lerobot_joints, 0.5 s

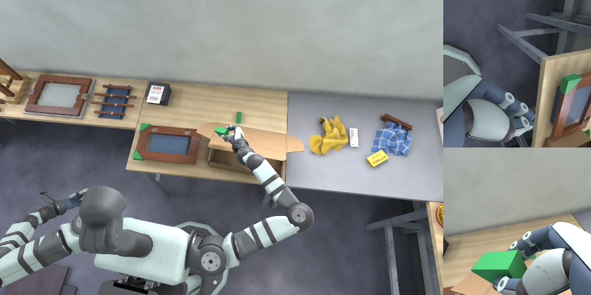R joints 115 60 66 115 32 13 7, 557 -146 338, 20 79 -57, 92 -36 -17, 22, tips 13 20 104, 20 54 105, 6 54 106, -9 36 47. L joints 71 138 67 123 18 -36 42, 224 417 209, 80 -59 -1, 0 -2 100, 0, tips 13 -35 105, 20 -42 105, 5 -41 105, -8 -34 53. Torso joints 780. Base. Camera 64 -282 1397, 37 12 -92, 20 -98 -4
{"right_j1.pos": 114.8, "right_j2.pos": 59.9, "right_j3.pos": 66.0, "right_j4.pos": 115.4, "right_j5.pos": 31.6, "right_j6.pos": 12.9, "right_j7.pos": 7.4, "right_grip.pos": 27, "right_thumb_x.pos": 12.8, "right_thumb_y.pos": 19.7, "right_thumb_z.pos": 104.5, "right_index_x.pos": 20.0, "right_index_y.pos": 54.1, "right_index_z.pos": 105.3, "right_middle_x.pos": 5.9, "right_middle_y.pos": 54.3, "right_middle_z.pos": 105.8, "right_ring_x.pos": -8.6, "right_ring_y.pos": 35.7, "right_ring_z.pos": 46.6, "left_j1.pos": 70.7, "left_j2.pos": 138.2, "left_j3.pos": 66.7, "left_j4.pos": 123.5, "left_j5.pos": 18.3, "left_j6.pos": -35.7, "left_j7.pos": 42.3, "left_grip.pos": 0, "left_thumb_x.pos": 12.7, "left_thumb_y.pos": -34.9, "left_thumb_z.pos": 104.7, "left_index_x.pos": 19.9, "left_index_y.pos": -41.7, "left_index_z.pos": 105.4, "left_middle_x.pos": 5.2, "left_middle_y.pos": -41.4, "left_middle_z.pos": 105.2, "left_ring_x.pos": -8.4, "left_ring_y.pos": -34.3, "left_ring_z.pos": 52.8, "t1.pos": 779.8, "forward.pos": 0.0, "left.pos": 0.0, "turn_left.pos": 0.0}

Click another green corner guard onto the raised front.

{"right_j1.pos": 118.1, "right_j2.pos": 58.4, "right_j3.pos": 67.5, "right_j4.pos": 114.8, "right_j5.pos": 34.6, "right_j6.pos": 10.9, "right_j7.pos": 12.3, "right_grip.pos": 9, "right_thumb_x.pos": 15.5, "right_thumb_y.pos": 43.4, "right_thumb_z.pos": 96.6, "right_index_x.pos": 18.3, "right_index_y.pos": 42.0, "right_index_z.pos": 101.3, "right_middle_x.pos": 5.0, "right_middle_y.pos": 43.0, "right_middle_z.pos": 101.5, "right_ring_x.pos": -8.6, "right_ring_y.pos": 35.3, "right_ring_z.pos": 46.9, "left_j1.pos": 70.4, "left_j2.pos": 133.1, "left_j3.pos": 68.4, "left_j4.pos": 123.3, "left_j5.pos": 18.2, "left_j6.pos": -33.0, "left_j7.pos": 37.1, "left_grip.pos": 0, "left_thumb_x.pos": 12.7, "left_thumb_y.pos": -39.2, "left_thumb_z.pos": 103.2, "left_index_x.pos": 18.8, "left_index_y.pos": -39.1, "left_index_z.pos": 105.1, "left_middle_x.pos": 5.1, "left_middle_y.pos": -39.7, "left_middle_z.pos": 104.3, "left_ring_x.pos": -8.4, "left_ring_y.pos": -34.3, "left_ring_z.pos": 52.9, "t1.pos": 779.8, "forward.pos": 0.2, "left.pos": 0.0, "turn_left.pos": 0.0}
